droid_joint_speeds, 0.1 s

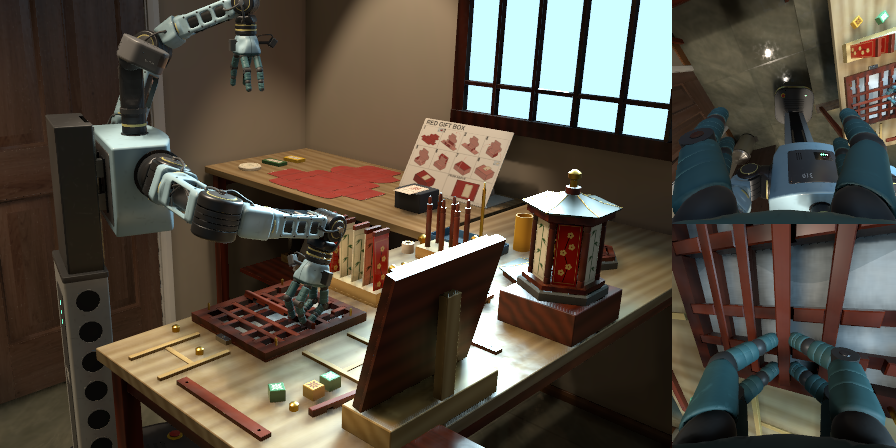R joints 69 90 -84 110 88 -94 3, 317 -447 38, -32 -6 -95, 90 29 -32, 8, tips 18 -13 129, 19 12 129, -19 12 130, -19 -12 129. L joints 164 11 -135 64 -20 111 -54, 396 113 503, 0 0 -100, 0 -100 0, 112, tips 19 66 131, 19 -66 131, -19 -66 131, -19 66 131. Torso joints 666. Base. Camera -323 -1882 765, 43 85 -30, 89 -45 2

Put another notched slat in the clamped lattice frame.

[-0.01, -0.01, 0.00, 0.05, -0.12, 0.00, 0.08, 1.00, 0.000, 0.000, 0.000, 0.000, 0.000, 0.000, 0.000, 0.000, 0.000, 0.000, 0.000, 0.000, 0.00, -0.01, 0.00, -0.01, 0.00, 0.00, 0.00, 0.00, 0.000, 0.000, 0.000, 0.000, 0.000, 0.000, 0.000, 0.000, 0.000, 0.000, 0.000, 0.000, 0.000, 0.000, 0.000, 0.00]
